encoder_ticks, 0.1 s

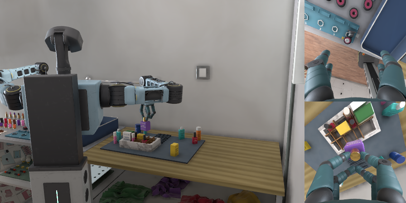R joints 79 77 -75 110 89 -95 -3, 430 -361 167, 0 -1 -100, 82 57 0, 17, tips 19 -16 130, 19 17 131, -19 6 127, -19 -6 127. L joints 110 53 -99 89 -78 98 -54, 508 285 254, 0 0 -100, 0 -100 0, 112, tips 19 66 131, 19 -66 131, -19 -66 131, -19 66 131. Torso joints 661. Base. Camera -1180 -402 599, 98 1 -20, 0 -100 -2
2948,2929,1199,3301,3060,962,2018,17,19,-16,130,19,17,131,-19,6,127,-19,-6,127,3301,2655,924,3064,1159,3159,1432,112,19,66,131,19,-66,131,-19,-66,131,-19,66,131,661,0,0,2048

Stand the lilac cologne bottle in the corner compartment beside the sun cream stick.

2960,2845,1214,3325,3069,932,2010,2,19,-6,127,19,0,125,-19,1,125,-19,-2,124,3301,2655,924,3065,1159,3159,1432,112,19,66,131,19,-66,131,-19,-66,131,-19,66,131,661,0,0,2048
